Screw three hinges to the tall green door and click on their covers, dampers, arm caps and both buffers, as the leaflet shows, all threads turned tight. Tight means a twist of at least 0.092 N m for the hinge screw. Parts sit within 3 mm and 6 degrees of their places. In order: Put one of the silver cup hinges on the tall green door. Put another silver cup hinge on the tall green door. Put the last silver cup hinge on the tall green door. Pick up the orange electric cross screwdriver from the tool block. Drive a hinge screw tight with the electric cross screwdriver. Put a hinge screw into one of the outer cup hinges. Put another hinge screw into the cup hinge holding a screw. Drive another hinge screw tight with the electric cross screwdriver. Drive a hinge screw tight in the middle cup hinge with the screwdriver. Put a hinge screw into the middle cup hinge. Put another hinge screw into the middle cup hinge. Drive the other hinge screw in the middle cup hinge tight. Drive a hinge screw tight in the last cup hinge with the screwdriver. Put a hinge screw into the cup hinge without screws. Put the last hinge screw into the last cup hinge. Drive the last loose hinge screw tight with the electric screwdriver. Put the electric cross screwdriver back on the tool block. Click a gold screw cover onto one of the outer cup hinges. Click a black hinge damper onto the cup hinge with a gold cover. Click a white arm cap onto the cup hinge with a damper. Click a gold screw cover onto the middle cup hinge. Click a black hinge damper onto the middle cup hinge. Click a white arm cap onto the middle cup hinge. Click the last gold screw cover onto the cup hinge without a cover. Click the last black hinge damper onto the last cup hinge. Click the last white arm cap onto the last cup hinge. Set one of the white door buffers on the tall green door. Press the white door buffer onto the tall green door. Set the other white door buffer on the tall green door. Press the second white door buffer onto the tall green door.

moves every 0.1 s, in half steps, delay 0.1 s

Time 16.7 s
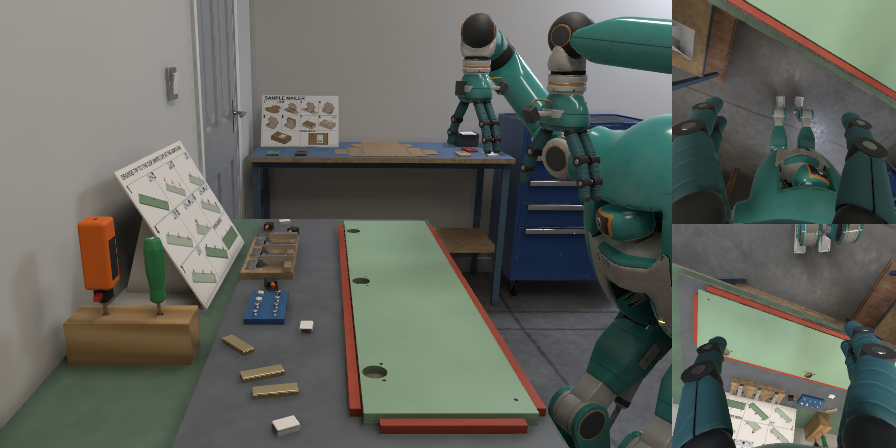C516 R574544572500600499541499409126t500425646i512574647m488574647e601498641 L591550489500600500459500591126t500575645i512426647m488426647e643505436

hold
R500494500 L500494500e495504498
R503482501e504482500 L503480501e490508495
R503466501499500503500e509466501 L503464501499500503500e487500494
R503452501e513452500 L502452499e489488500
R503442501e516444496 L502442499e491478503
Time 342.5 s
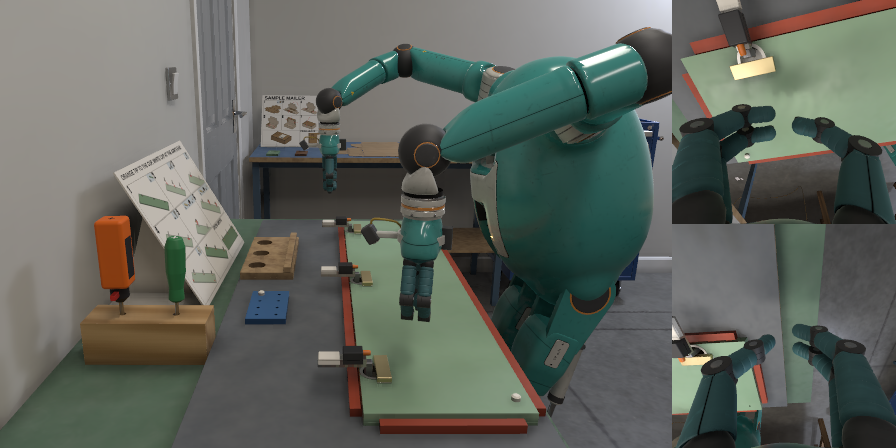C516 R494587654501600501499499600018t500482645i512517647m488517647e550502695 L527589444500600500521500598015t500517630i512484630m488484631e597503443

R500502604e538504535 L421502576500492500500
R499500601e534504530 L421500576500492500500
R499498584e527502522 L422500578500492500500
R501502561 L424506577500492500500e418524532
R499500537 L421504576501490502500
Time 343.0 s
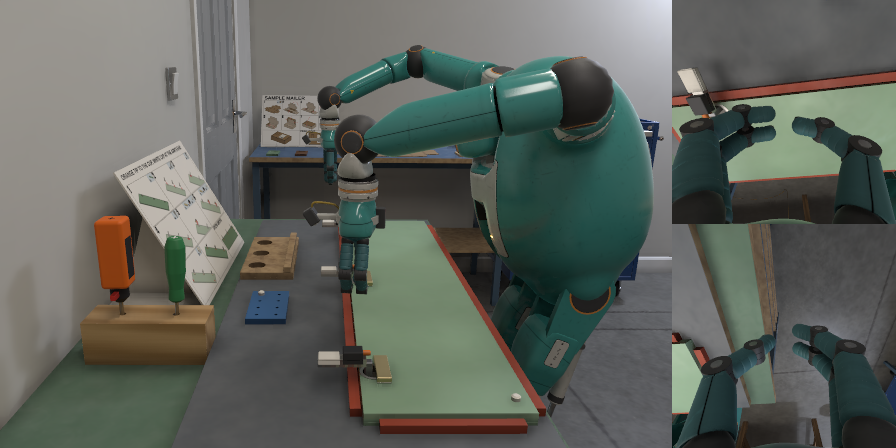C516 R494587681501600501499499600018t500482645i512517647m488517647e560503704 L506588466501600500514500599015t500517630i512484630m488484631e576513448

R499500515 L422508578500490500500
L424510577500492500500
L423512575500492500500
L423516575501492502500
L423520575499492503500
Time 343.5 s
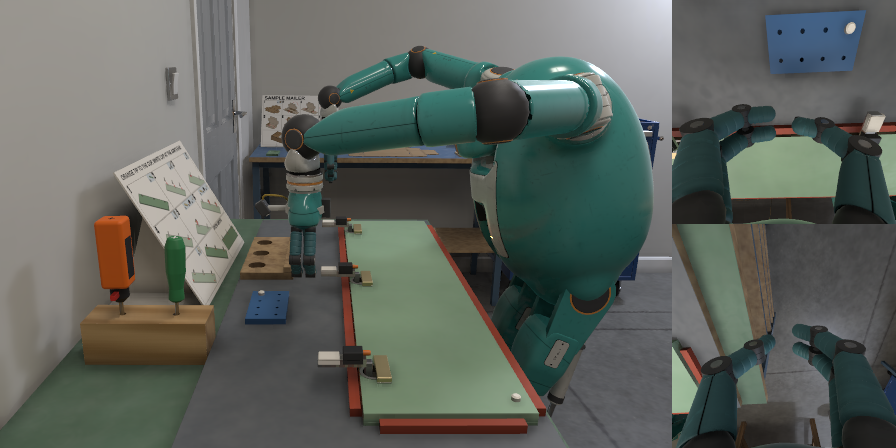C516 R494587686501600501499499600018t500482645i512517647m488517647e561503705 L485590487501600500505500600015t500517630i512484630m488484631e554519462

L428528571498492501500
L433538567500494500500
L450544550501496502500
L475544524
L493534505
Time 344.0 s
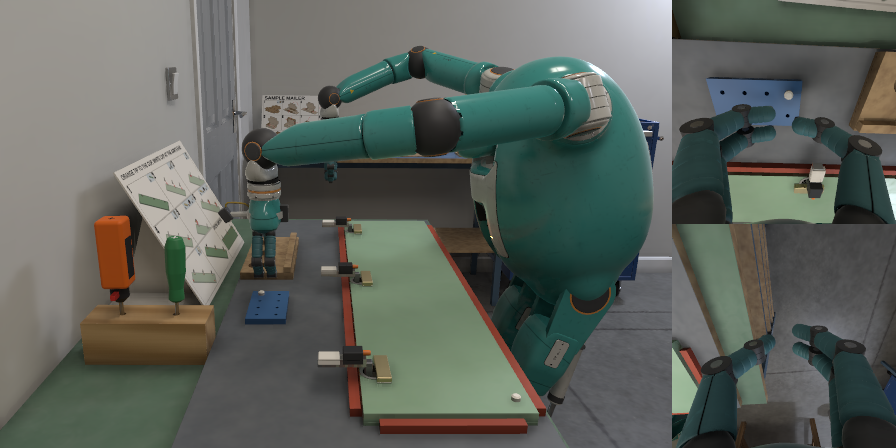C516 R494587686501600501499499600018t500482645i512517647m488517647e561503705 L467598506501600500499500600015t500517630i512484630m488484631e537528485

hold
L500504500
hold
hold
L500512500500498500500
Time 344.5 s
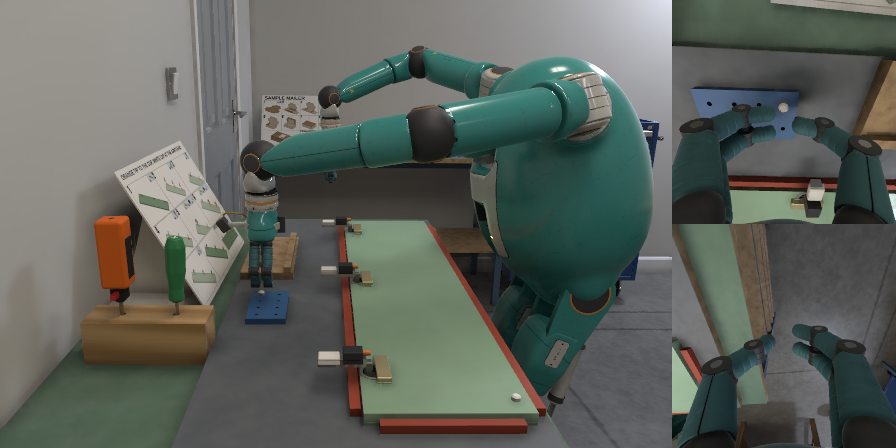C516 R494587686501600501499499600018t500482645i512517647m488517647e561503705 L466603507500600500498500600015t500517630i512484630m488484631e537530486

L500522500
L500524500
L498516501
L500512500
L500510500
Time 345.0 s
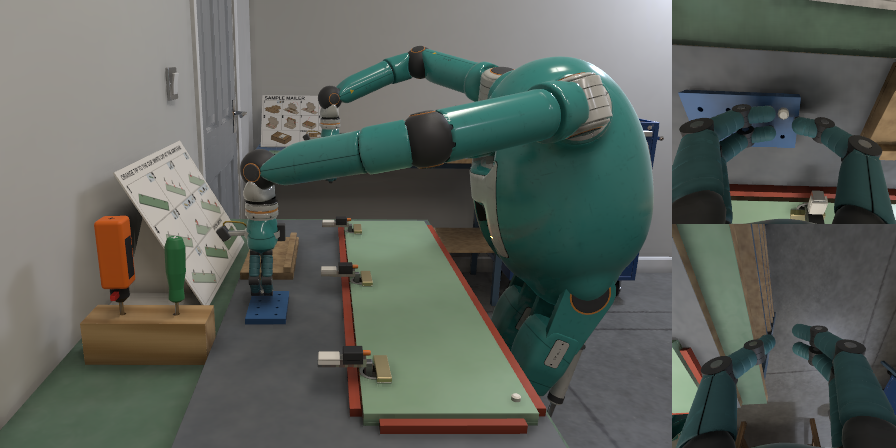C516 R494587686501600501499499600018t500482645i512517647m488517647e561503705 L465607507500600500498500600015t500517630i512484630m488484631e536533488

hold
L500502500
Lt500496500i500504501m500504500
Lt500495500m500505500
Li500505500m500505500
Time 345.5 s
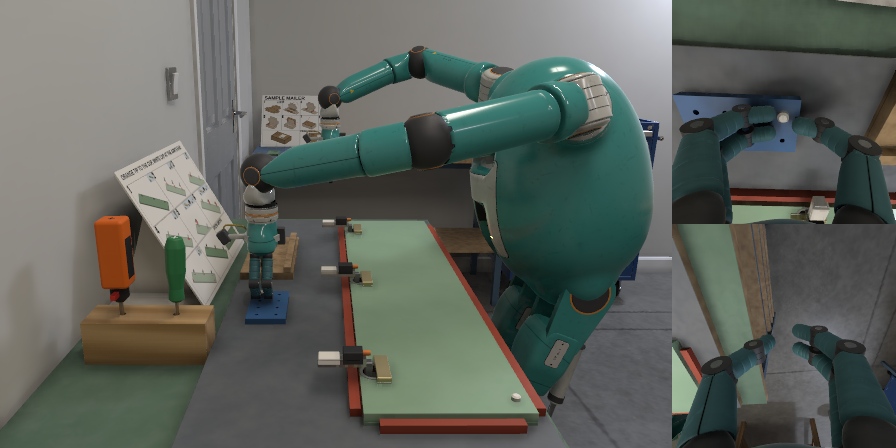C516 R494587686501600501499499600018t500482645i512517647m488517647e561503705 L465608507500600500498500600014t500516630i512484630m488485631e536533488

Lt500496500i500505500m500505500
Lt500497500i500505500m500505500
Lt500499500i500502500m500505500
Lt500500499m500502500
L500502500t500498498i500503498m500500499
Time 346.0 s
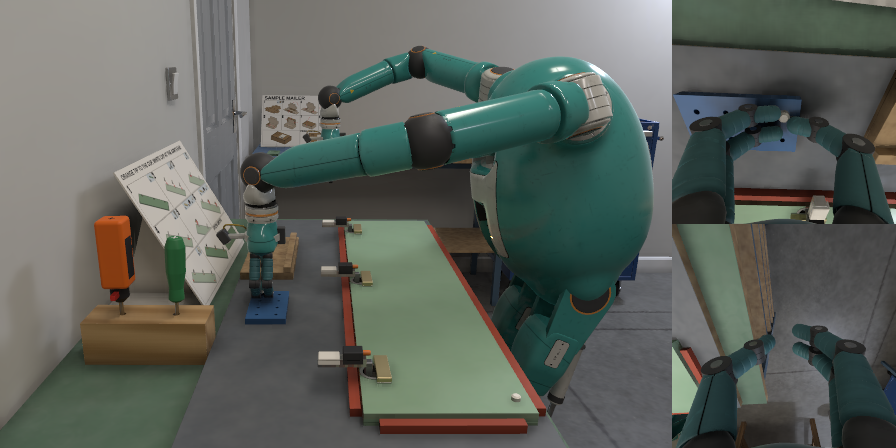C516 R494587686501600501499499600018t500482645i512517647m488517647e561503705 L465608507500600500498500600004t500512630i512489632m488493631e536533488

Lt500497498i500504498m500500499
Lt500497498i500503498
Lt500496498i500504498m500501499
hold
hold
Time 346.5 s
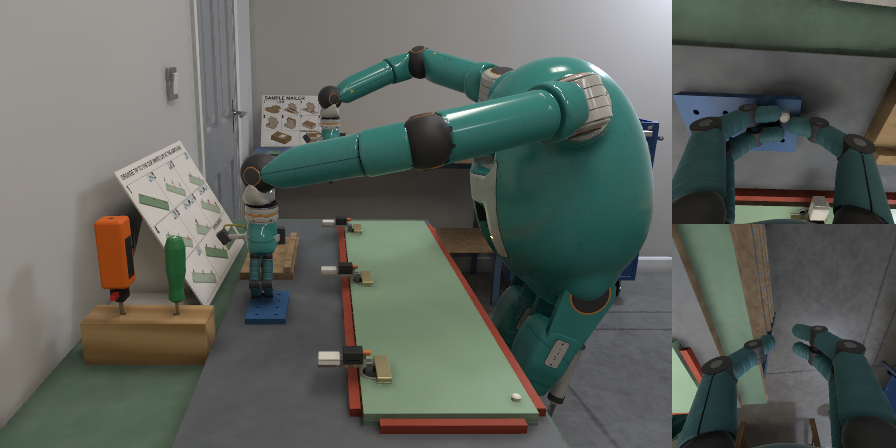C516 R494587686501600501499499600018t500482645i512517647m488517647e561503705 L465608507500600500498500600003t500512630i512489631m488493630e536533488

L500492500
L500480500
L500466500
L504456505t500497498
L518446525t500498499i500503499m500500501
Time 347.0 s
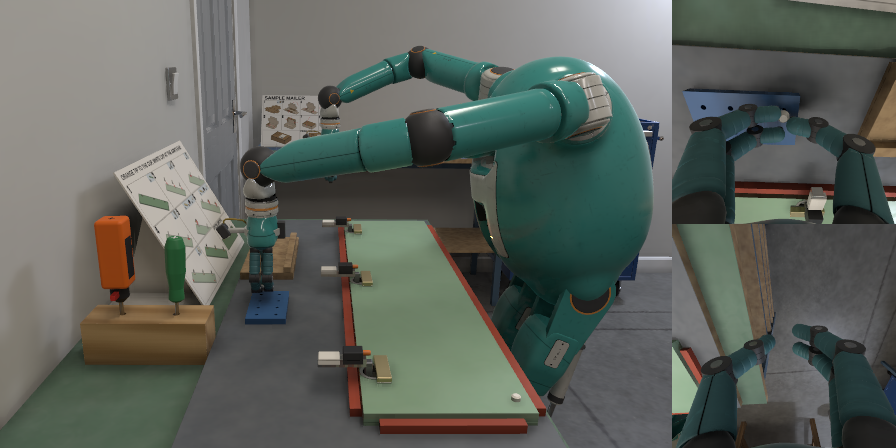C516 R494587686501600501499499600018t500482645i512517647m488517647e561503705 L466605507500600500498500600002t500511630i512489631m488494629e536531487

L538442550
L553450568
L561464580499500498500i500503498
L563476585e505476496
L564480587i500504498
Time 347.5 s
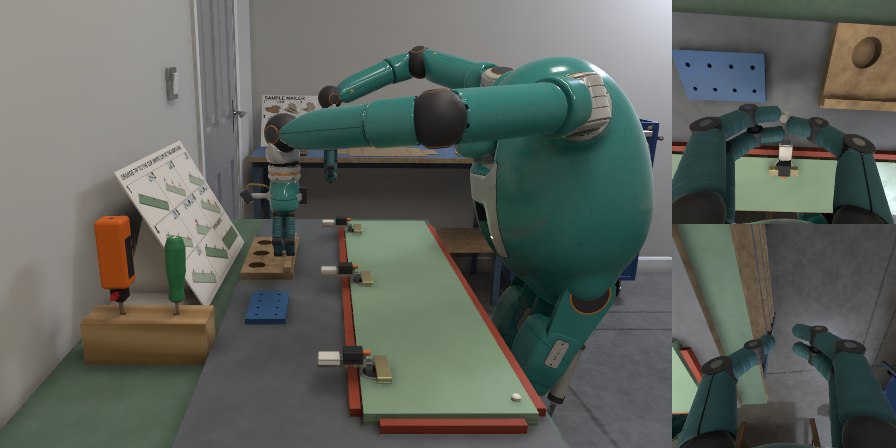C516 R494587686501600501499499600018t500482645i512517647m488517647e561503705 L477591521500600500498500600003t500511630i512489631m488494630e539523480

L566484587t500497498m500501499
L566492587i500505498
L565490589
L567490588
L567494588
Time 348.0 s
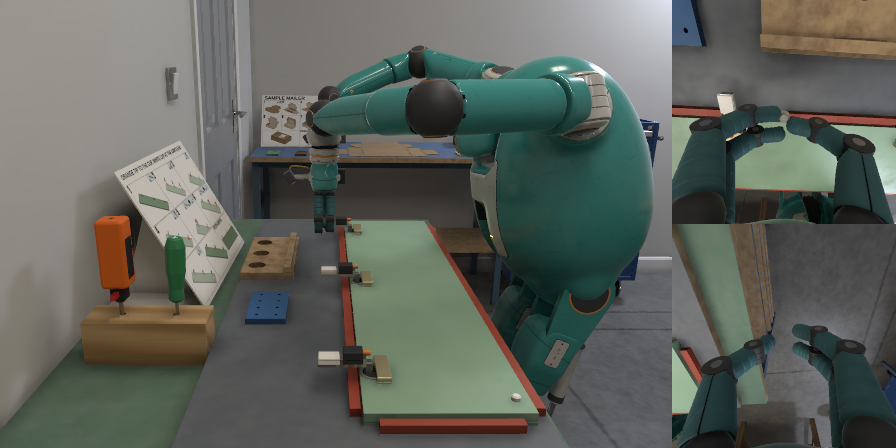C516 R494587686501600501499499600018t500482645i512517647m488517647e561503705 L495587544500600500498500600002t500511630i512489631m488494629e538519483

L567496588
L566498587
L566500587
L567500588
L567502588
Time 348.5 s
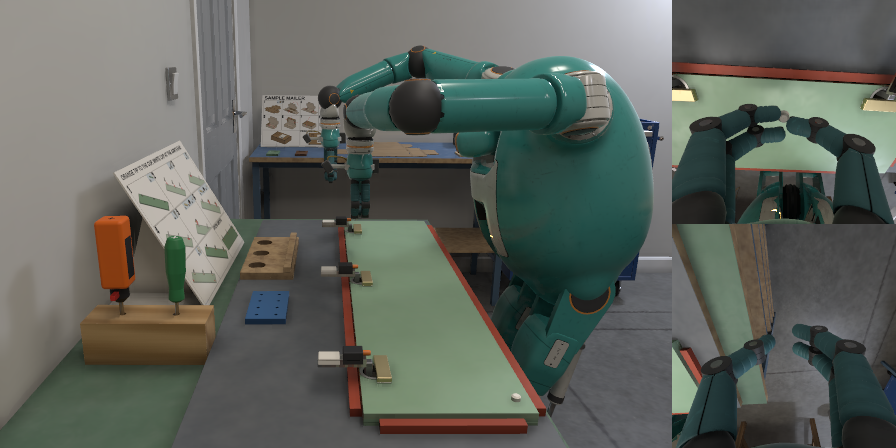C516 R494587686501600501499499600018t500482645i512517647m488517647e561503705 L514586568500600500498500600002t500511630i512489632m488494629e532520496

L567504588
L567504588
L567506588
L566510587
L564512587
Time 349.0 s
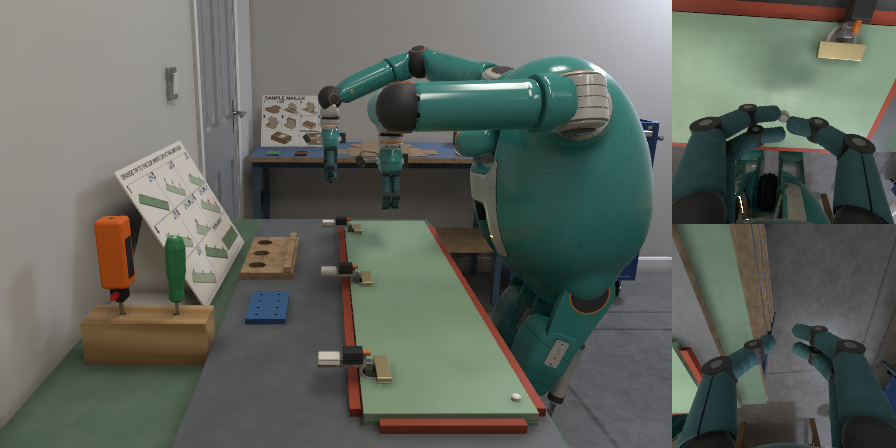C516 R494587686501600501499499600018t500482645i512517647m488517647e561503705 L533587592500600500498500600002t500511630i512489632m488494629e528522518

L564514587
L566518587
L565524585
L561534580
L551540569
